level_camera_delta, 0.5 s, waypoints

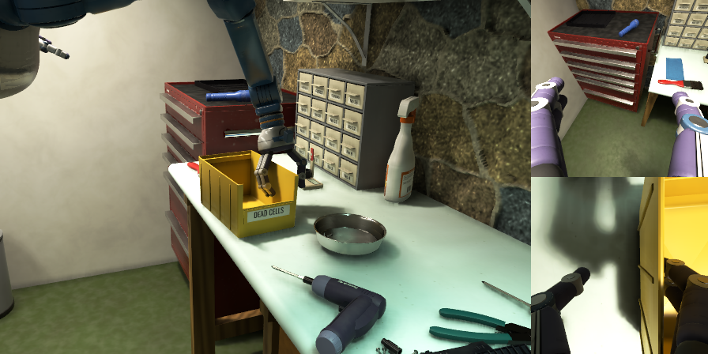R 59 378 1071, 23 94 -26, -87 8 -49, 73, tips 0 -45 145, 12 45 147, -12 45 147. L -596 86 1351, 62 47 63, 66 11 -74, 126, tips 0 75 145, 12 -74 147, -12 -74 147. Camera 441, 1 32 95, 100 -3 0

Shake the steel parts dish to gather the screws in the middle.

R475455507500500500532t500483500i500516500m500516500
